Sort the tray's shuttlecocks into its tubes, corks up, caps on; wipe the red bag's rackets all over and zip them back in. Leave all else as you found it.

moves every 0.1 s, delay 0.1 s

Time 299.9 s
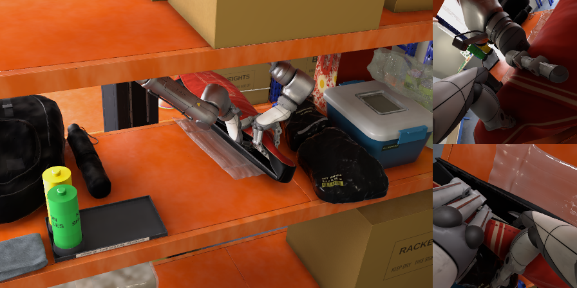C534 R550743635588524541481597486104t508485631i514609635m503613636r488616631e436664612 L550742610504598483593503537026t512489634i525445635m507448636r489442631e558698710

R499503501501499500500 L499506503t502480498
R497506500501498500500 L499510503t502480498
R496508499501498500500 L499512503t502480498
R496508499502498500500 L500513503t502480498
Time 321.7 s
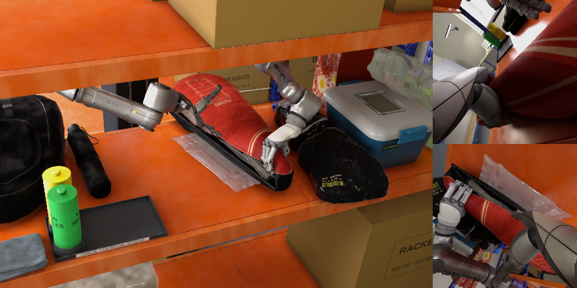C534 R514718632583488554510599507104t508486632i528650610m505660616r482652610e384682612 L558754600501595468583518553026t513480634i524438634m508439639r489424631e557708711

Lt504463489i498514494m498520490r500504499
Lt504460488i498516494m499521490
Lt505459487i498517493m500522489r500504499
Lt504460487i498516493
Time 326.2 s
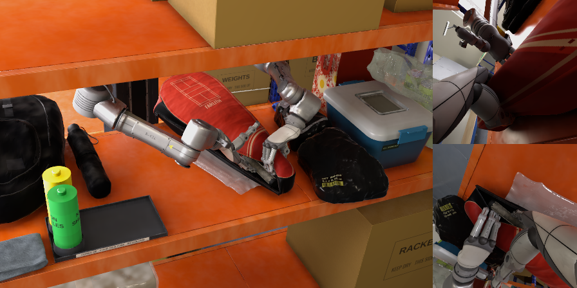C534 R544737609584490553508599506104t508486632i528650610m505662614r482652611e417699607 L559755600502595469582516554026t513482634i524439634m509440639r489428632e556707711

Lt504466492
Lt504466492
Lt503467492i498508497m495516492
Ri500500501 Lt503468492
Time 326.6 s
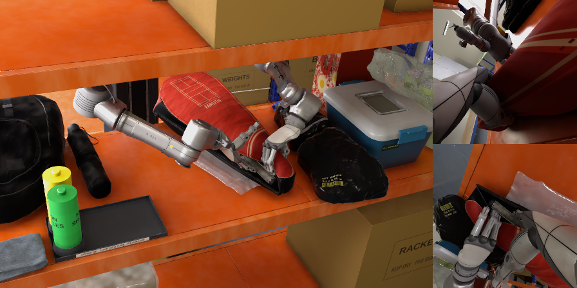C534 R545736609584489553509599506104t508486632i528651610m505663612r482652611e417699607 L559755600502595470582516555025t513482634i525441633m511441639r489429632e556707711

Ri500499502 Lt503469493
Ri499498502 Lt503469493i499508497r500504499
R499505502503499494500 Lt503469493
R498507502506499490500 Lt503469493
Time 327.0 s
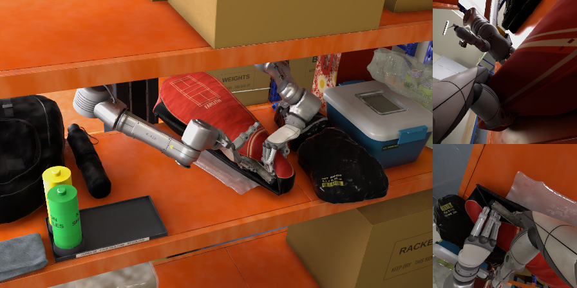C534 R545736609584489553509599506104t508486632i528650610m505663612r482652611e417699607 L558755600502595470582516555025t513482634i523440633m509441639r489428632e556707711

R497508502509500487500 Lt503469493i500507497
R497508502510500484500 Lt503469493
R498508503510500484500i500499501 Lt503467492i499508497r499505498
R499509503509500486500i499498502r499498501 Lt504464492m497515492r499506498
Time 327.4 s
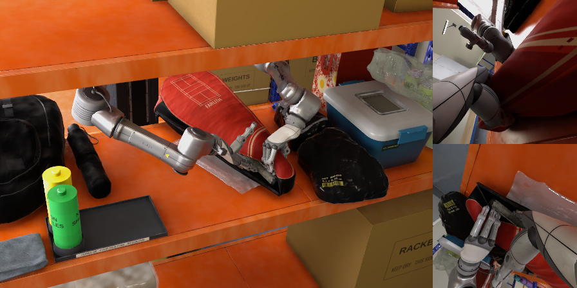C534 R543736609582475551521597514104t508486632i529651609m506665610r483653610e415709609 L559755601503595470582515555025t513483634i524441633m508442639r489428632e556707711

R501509504507499488500i499497503r499498502 Lt504460490i499509497m497516492
R502508504505499491500i499495504r499497502 Lt505459489i499510496m498516491
Ri499494506r499497503 Lt505459490
Ri499493506 Lt505459490m502514492
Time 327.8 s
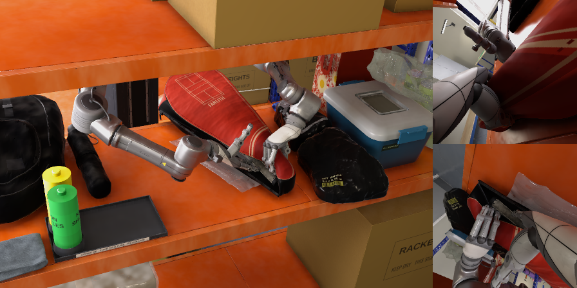C534 R542737609580466549529594519104t508486632i528651609m506665609r482652610e413715610 L559755601503596471582514555025t513485634i523443632m503444638r489428632e556706710

Lt505459489
Lt505459490i500507497
Lt504461491i500506498
Lt504462491m500513492
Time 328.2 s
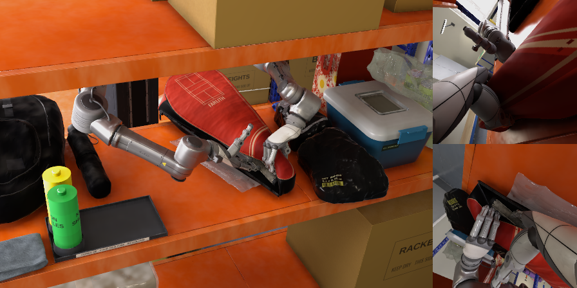C534 R542737609580466549528594519104t508486632i528648611m505665610r481650612e413715610 L559755601503596471582514555025t513485634i523444632m505444638r489428632e556706710

Lt504463492i499505499m500513493
Lt504464492i499505498r500505498
Lt504465493i499505498m501512493
Lt504466493
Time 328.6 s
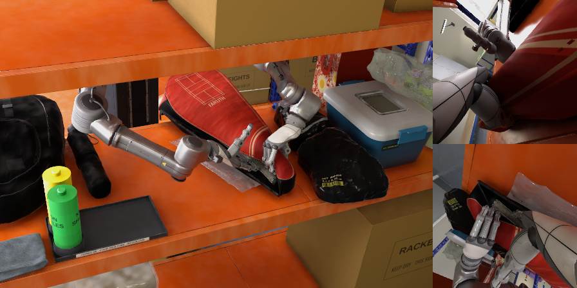C534 R542737609580466549529594519104t508486632i528648611m505665610r481650612e413715610 L559755601503596471582514555027t513486634i523442633m505444638r489428632e556706710

Lt504465493
Lt504464493
Lt504462492i500507497m499513493
Lt505460491i499509497
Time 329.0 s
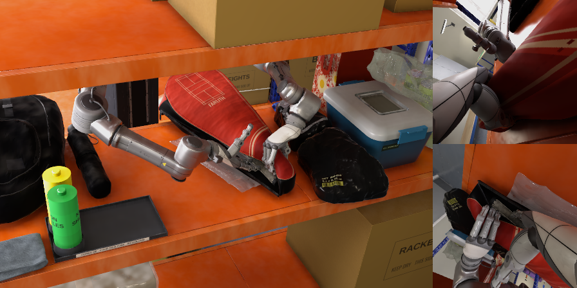C534 R542737609580465549529594519104t508486632i528648611m505665610r481650612e413715610 L559755601503596471582514555028t512487634i523441633m507444638r489428632e556706710

R502506505 Lt505459490m499514492
Lt505458490i499509497
Lt505458490
Lt505459491
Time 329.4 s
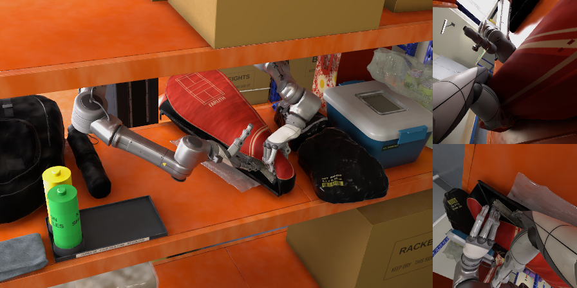C534 R542737609580465549529594519104t508486632i528649611m506665610r481650612e413715610 L559755601503596471582514555026t512486634i523443633m510445638r489428632e556706710

Lt505460491i499507497m496513493
Lt504461491i499506497
Lt504462492i499505498
Lt504462492m496512493
Lt504461492
Lt504461492i499506498m497513493
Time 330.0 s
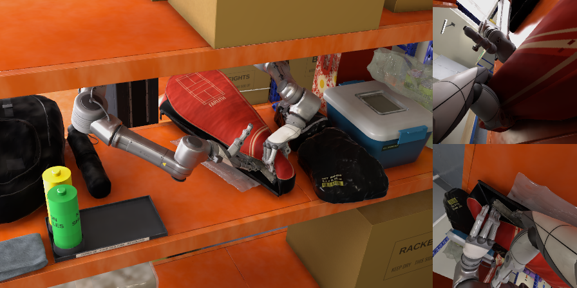C534 R542737609580465549529594519104t508486632i528649611m506665610r481650612e413715610 L559755601503596471582514555027t512487634i524443632m509444638r489427632e556706710

Lt504461492
Lt504461491i499507497
Lt504461491
Lt504461491
Lt505459490i499508497
Lt505458490m499514492
Ri500502499r502503497 Lt505458490
Ri500500501m501500500r502504496 Lt505458490
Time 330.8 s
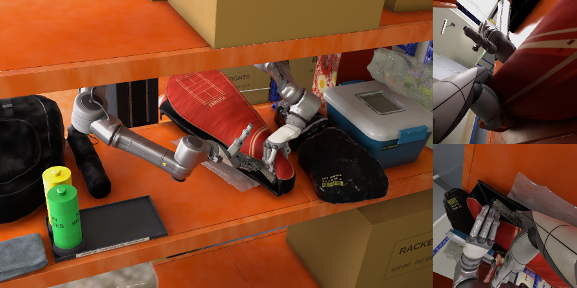C534 R542737609580465549529594519104t508486632i528649611m505665610r481650612e413715610 L559755601503596471582514555026t513486634i523443632m508444638r489428632e556706710

Rr503505495 Lt505459491m496513493
Ri501501499r502503497 Lt505460491
Ri501502498r499499501 Lt504460491i500506498
Ri501503497r498497503 Lt504461491
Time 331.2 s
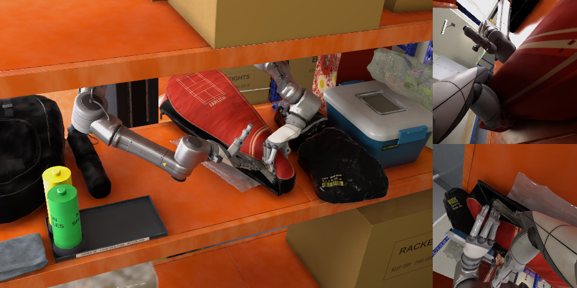C534 R542737609580465549529594519104t508486632i528650611m505666609r484655607e413716610 L559755601503595470582514555026t513486634i523444632m509445638r489428632e556706711

Lt504462492
Lt504462492i499505498m497512493
Lt504463492
Lt504464492r500504499
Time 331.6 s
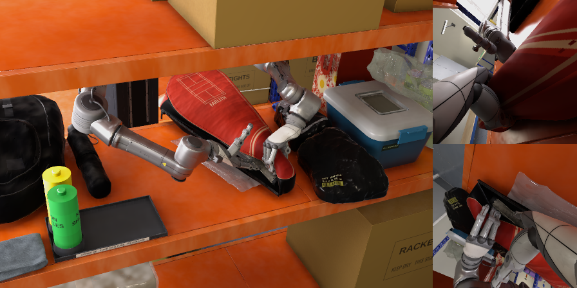C534 R542736609580465549529594520104t508486632i528651610m506666609r482652609e413716611 L559755601503595470582514555026t512486634i524443633m509445638r489428632e556706711

Lt504464492
Lt504463492
Lt504462492i499506498r499505498
Lt504461491
Lt504461491
Lt504462492
Lt504462492
Lt504462492
Lt504462492
Lt504462492
Lt504462492
Lt504462492
Lt504462492
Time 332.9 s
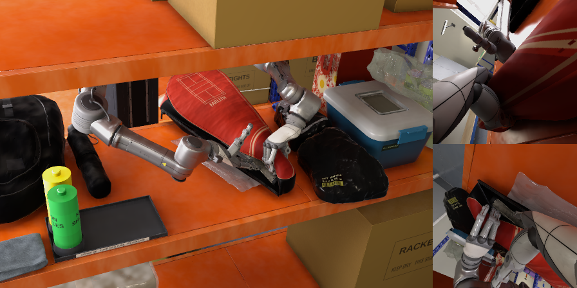C534 R542736609580465549529594520104t508486632i529651610m506666609r482652609e413716611 L559755601503595470583514555027t512486634i524442633m509444638r489428632e556706711

Lt504463492
Lt504463492
Lt504462492
Lt504462492
Lt504462492
Lt504462492
Lt504462492
Lt504462492
Lt504462492
Lt504462492
Lt504462492
Lt504463492
Lt504463492
Lt504462492
Lt504462492
Lt504462492
Lt504462492
Lt504462492
Lt504462492
Lt504462492
Lt504462492
Lt504462492
Lt504463492
Lt504463492
Lt504462492
Lt504462492
Lt504462492
Lt504462492
Lt504462492
Lt504462492
Lt504462492
Lt504462492
Lt504463492
Lt504463492
Lt504462492
Lt504462492
Lt504462492
Lt504462492
Lt504462492
Lt504462492
Lt504462492
Lt504462492
Lt504463492
Lt504463492
Lt504462492
Lt504462492
Lt504462492
Lt504462492
Lt504462492
Lt504462492
Lt504462492
Lt504463492
Lt504463492
Lt504462492
Lt504462492
Lt504462492
Lt504462492
Lt504462492
Lt504462492
R501507503502499496500 Lt504462492
R499506500500499499500 Lt504463492
R496504497498499501500 Lt504463492
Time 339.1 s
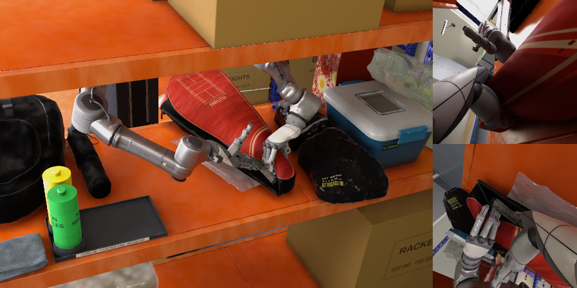C534 R542736609580465549529594520104t508486632i529651610m506666609r482652610e413715610 L559755601503595470583514555027t513486634i524442633m509444638r489428632e556706710

R494503495497500501500 Lt504463492r500504499
R493503495497500501500i499501498 Lt504464492m496513493
Lt504465492
Lt503467493
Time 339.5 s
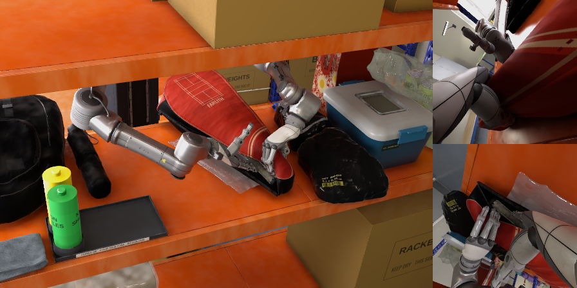C534 R542736608581471551524596516104t508486632i529652609m505664612r482652610e413711609 L558755600502595470583515554025t513483634i524441633m509442638r489428632e556707711

Ri501503497 Lt503469494i500506498
Ri501506493 Lt503470494m498514493
Rm500498502r499504496 Lt503472494i500505498r500504499
Ri500502498 Lt503472494
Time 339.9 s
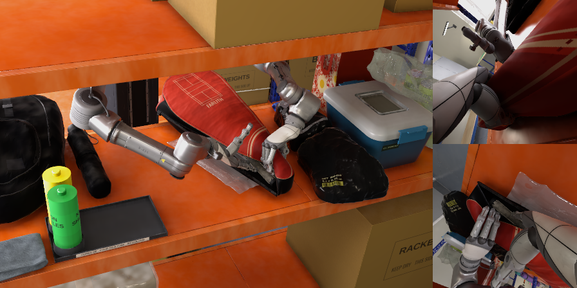C534 R541736608581471551524596516104t508486632i528652608m505664611r482652610e412711609 L558755600502595470583516554025t513482635i524440633m507441639r489427632e556707711

Ri500499501m500499501 Lt503472494
Lt503468492i499509497m500515492
Lt504465492i499510497m500516492
Lt504465491i499511496
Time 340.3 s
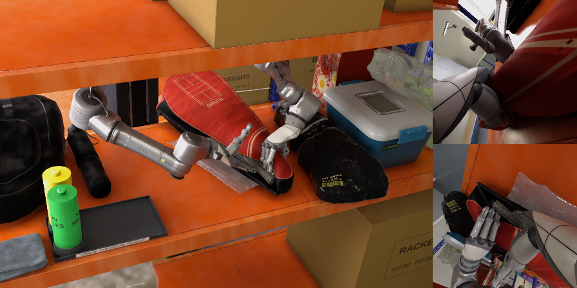C534 R541736608581471551524596516104t508486632i529653608m504664613r481656606e412711609 L558755600502595469582516554026t513482634i524439633m507441639r489427632e556707711

Ri500499501 Lt504466491r499505499
Lt503467492i499508497
Lt503468492
Lt503469493i498507498m495515492
Lt503470493i499506498
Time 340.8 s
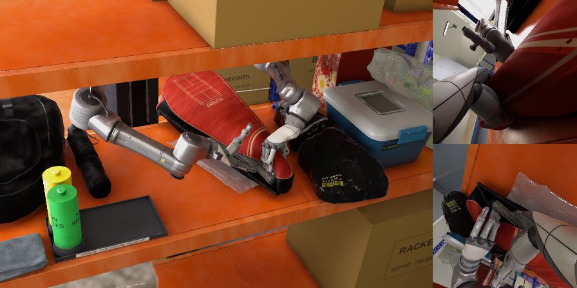C534 R541736608581472551524596516104t508486632i528652609m504664613r481656606e412711609 L558755600502595469582516554024t513482634i525441633m510441639r490428632e556707711

Lt503471494
Lt503472494
L500496502t503472494
L500492502t503471494
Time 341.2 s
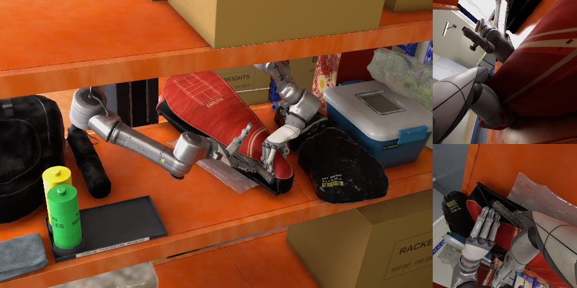C534 R541736608581471551524596516104t508486632i528652609m504663613r481656606e412711609 L558755600502595469582516554025t513482634i524440634m506441639r489428632e556707711

L500488503t503470493
R498504499 L500486503t503470493
L500486502t503470493
Lt503468493i499508497
